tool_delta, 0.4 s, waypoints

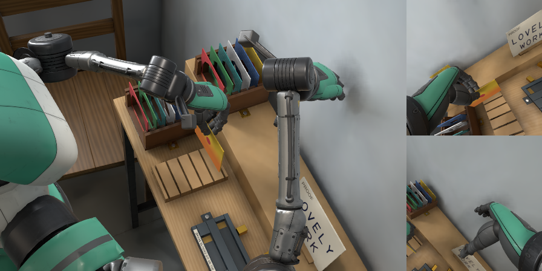R 242 897 609, 0 100 0, 75 0 67, 96, tips 15 -12 123, 21 106 124, 4 106 125, -13 107 122, -28 104 102. L 89 1080 658, 5 99 -11, -91 0 -40, 0, tips 15 -40 125, 21 -54 125, 5 -54 125, -12 -52 122, -27 -51 109. Camera 1254, 6 86 51, 100 -7 0

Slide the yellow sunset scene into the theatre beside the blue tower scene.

R500500500 L425498453502500505500t500497499i499502500m500500500r500501500l500500500
